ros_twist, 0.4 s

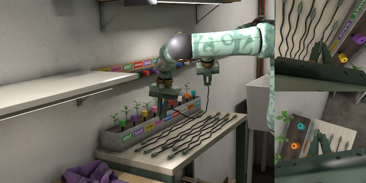R 542 -301 1032, 20 -45 -87, -87 -49 5, 12. L 533 173 981, 11 -1 -99, 98 18 11, 12. Base. Camera -202 1384 1362, 57 -80 -20, -82 -57 -4

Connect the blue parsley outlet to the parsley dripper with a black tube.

right_twist: {linear: {x: 0.008, y: 0.014, z: 0.153}, angular: {x: -0.05, y: 0.06, z: 0.64}}
right_gripper: {position: 0.000}
left_twist: {linear: {x: -0.004, y: -0.120, z: 0.064}, angular: {x: -0.64, y: -0.20, z: 0.20}}
left_gripper: {position: 0.000}
cmd_vel: {linear: {x: 0.000, y: 0.000}, angular: {z: 0.000}}
